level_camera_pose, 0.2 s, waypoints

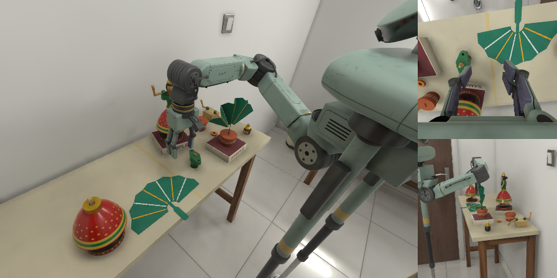R -46 434 516, -1 100 0, -74 -1 -67, 64. Base. Camera 1377, 6 60 80, 99 -11 0
R489609379499600500426499433064 B500500500

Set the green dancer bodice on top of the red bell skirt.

R500616394500600501413500450064
